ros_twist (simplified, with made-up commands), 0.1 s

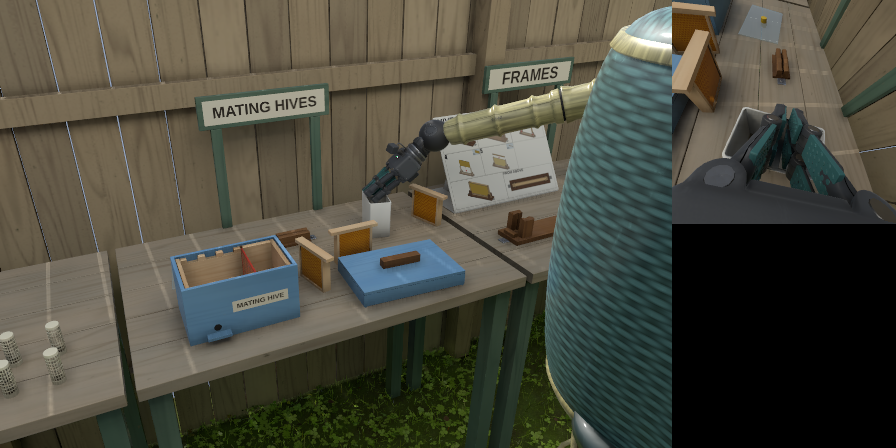R 879 -312 967, 40 62 -67, 84 -55 -1, 7. Base. Camera -78 685 1553, 67 -60 -44, -67 -74 -2

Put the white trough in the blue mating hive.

twist: {linear: {x: 0.008, y: 0.007, z: 0.089}, angular: {x: 0.00, y: 0.00, z: 0.00}}
gripper: {position: 0.000}
cmd_vel: {linear: {x: 0.000, y: 0.000}, angular: {z: 0.00}}
